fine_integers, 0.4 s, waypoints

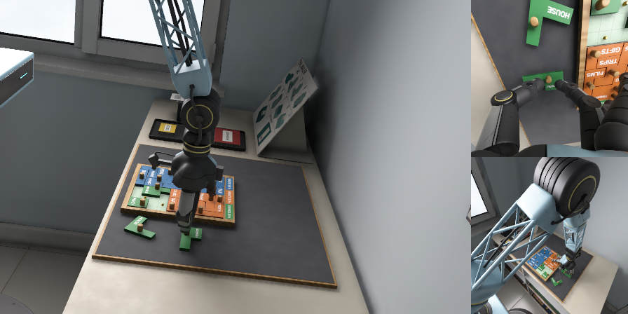R 629 -90 62, 1 7 -100, 18 98 8, 19, tips 0 -22 176, 30 124 157, 0 20 178, -30 123 159. Base. Camera 622 -1199 706, 8 92 -39, 99 -2 15
62924,-8966,6176,2773,31190,1181,1913,0,-2239,17580,3034,12435,15666,0,2004,17789,-3034,12251,15899,0,0,0

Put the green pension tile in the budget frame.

62976,-9023,4374,2776,31203,1181,971,0,-1739,17581,3034,12480,15637,0,1504,17789,-3034,12507,15652,8,0,2
